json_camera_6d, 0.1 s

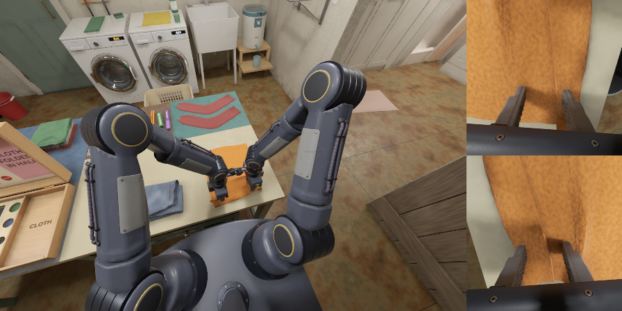R 79 132 779, 0 57 82, -28 -79 54, 46. L -56 170 752, 0 57 82, 28 79 -55, 46. Base. Head -16 56. Camera 1556, 0 -56 -83
{"right": {"position": [0.079, 0.132, 0.779], "rotation": [-0.960, 0.227, -0.162, -0.279, -0.792, 0.544], "gripper": 0.046}, "left": {"position": [-0.056, 0.170, 0.752], "rotation": [0.960, -0.232, 0.157, 0.281, 0.790, -0.546], "gripper": 0.046}, "base": [0.000, 0.000, 0.000], "head": [-0.282, 0.971]}

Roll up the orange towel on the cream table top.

{"right": {"position": [0.079, 0.133, 0.778], "rotation": [-0.960, 0.227, -0.162, -0.279, -0.794, 0.541], "gripper": 0.045}, "left": {"position": [-0.056, 0.171, 0.752], "rotation": [0.960, -0.233, 0.156, 0.280, 0.794, -0.540], "gripper": 0.043}, "base": [0.000, 0.000, 0.000], "head": [-0.282, 0.971]}
